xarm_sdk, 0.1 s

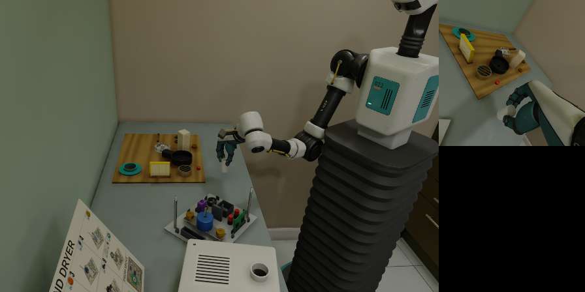R 412 -347 94, 1 1 -100, -6 -100 -1, 19, tips 16 28 124, 23 62 125, 6 62 126, -10 43 56, -22 42 51. Base. Camera 1127 499 761, -55 -68 -48, -80 59 8
arm.set_servo_cartesian([412.1, -346.7, 93.8, -179.5, -0.5, -3.6])
arm.set_gripper_position(170)
arm.move_thumb(15.6, 28.1, 124.4)
arm.move_index(23.1, 62.2, 125.3)
arm.move_middle(6.2, 62.4, 125.8)
arm.move_ring(-10.1, 43.1, 55.9)
arm.move_little(-21.8, 41.9, 50.6)
base.move(0.0, 0.0, 0.0)

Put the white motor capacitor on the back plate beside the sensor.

arm.set_servo_cartesian([452.4, -305.7, 93.3, -179.1, -0.6, -4.5])
arm.set_gripper_position(36)
arm.move_thumb(16.7, 43.4, 120.3)
arm.move_index(22.1, 55.7, 123.2)
arm.move_middle(6.0, 54.2, 122.6)
arm.move_ring(-10.2, 43.7, 55.4)
arm.move_little(-21.4, 41.9, 50.5)
base.move(0.0, -0.1, 0.0)
